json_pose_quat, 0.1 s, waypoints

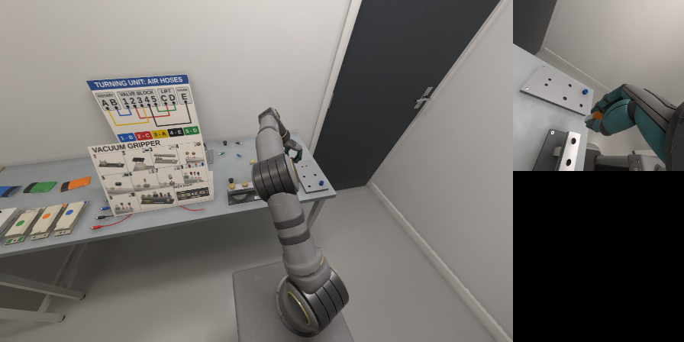R 520 -121 1020, 1 0 -100, -39 -92 0, 8, tips 13 28 104, 17 50 105, 3 48 106. Base. Camera 19 142 1518, 68 -15 -72, -21 -98 0
{"arm": {"position": [0.520, -0.121, 1.020], "rotation": [0.000, -0.980, 0.200, -0.004], "gripper": 0.008, "thumb": [0.013, 0.028, 0.104], "index": [0.017, 0.050, 0.105], "middle": [0.003, 0.048, 0.106]}, "base": [0.000, 0.000, 0.000]}

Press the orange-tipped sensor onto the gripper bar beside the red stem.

{"arm": {"position": [0.503, -0.069, 1.000], "rotation": [-0.001, -0.959, 0.284, 0.001], "gripper": 0.000, "thumb": [0.014, 0.041, 0.100], "index": [0.017, 0.042, 0.102], "middle": [0.004, 0.042, 0.103]}, "base": [-0.001, 0.001, 0.000]}
